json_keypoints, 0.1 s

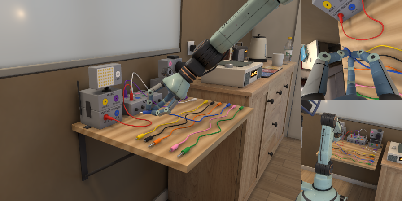R 490 131 84, 55 40 -74, -52 -53 -67, 8, tips 0 -18 145, 8 2 143, -9 3 143. Base. Camera 17 776 348, 58 -77 -28, -80 -60 0
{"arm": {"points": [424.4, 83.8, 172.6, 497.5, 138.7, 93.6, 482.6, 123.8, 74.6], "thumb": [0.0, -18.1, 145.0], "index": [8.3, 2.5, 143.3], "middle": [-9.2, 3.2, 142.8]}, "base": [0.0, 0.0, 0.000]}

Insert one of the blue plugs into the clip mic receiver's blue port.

{"arm": {"points": [443.1, 95.3, 167.2, 525.8, 130.5, 87.1, 513.1, 123.3, 73.4], "index": [0.9, 1.8, 139.5], "middle": [-2.7, 2.5, 140.2]}, "base": [0.1, 0.0, 0.000]}
